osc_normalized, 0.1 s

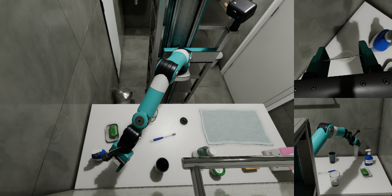R 828 -514 206, 52 -48 -71, -68 -73 0, 58. Camera 890 -394 915, -51 7 -86, 6 100 4

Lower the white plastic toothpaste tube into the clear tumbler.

[-0.115, 0.074, 0.065, 0.001, -0.002, -0.086, -0.21]
